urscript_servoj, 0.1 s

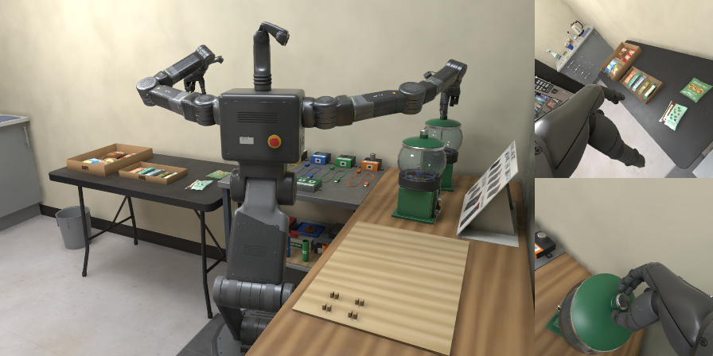R joints 103 69 -81 36 93 -74 -30, 478 -700 338, 0 0 -100, 100 -9 0, 34, tips 15 22 124, 24 71 125, 6 72 126, -10 40 65, -21 39 59. L joints 108 68 -79 106 65 -115 82, 428 428 403, 0 0 -100, -54 -84 0, 96, tips 15 12 123, 24 -104 125, 6 -106 125, -10 -40 66, -21 -39 60. Torso joints 388. Base. Camera -1524 -365 718, 92 22 -33, 22 -98 -2
servoj([1.8015, 1.1985, -1.4065, 0.6199, 1.6195, -1.2883, -0.5153]) # right
rq_move(164) # right
set_thumb([0.015, 0.022, 0.124]) # right
set_index([0.024, 0.071, 0.125]) # right
set_middle([0.006, 0.072, 0.126]) # right
set_ring([-0.010, 0.040, 0.065]) # right
set_little([-0.021, 0.039, 0.059]) # right
servoj([1.8913, 1.1860, -1.3775, 1.8557, 1.1260, -2.0090, 1.4278]) # left
rq_move(0) # left
set_thumb([0.015, 0.012, 0.123]) # left
set_index([0.024, -0.104, 0.125]) # left
set_middle([0.006, -0.106, 0.125]) # left
set_ring([-0.010, -0.040, 0.066]) # left
set_little([-0.021, -0.039, 0.060]) # left
set_torso([0.388])
set_base([0.000, 0.000, 0.0000])

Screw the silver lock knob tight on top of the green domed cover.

servoj([1.8014, 1.1980, -1.4067, 0.6176, 1.6178, -1.2881, -0.5148]) # right
set_index([0.023, 0.072, 0.125]) # right
set_index([0.024, -0.106, 0.124]) # left
set_ring([-0.010, -0.041, 0.065]) # left
set_base([0.000, 0.000, 0.0001])
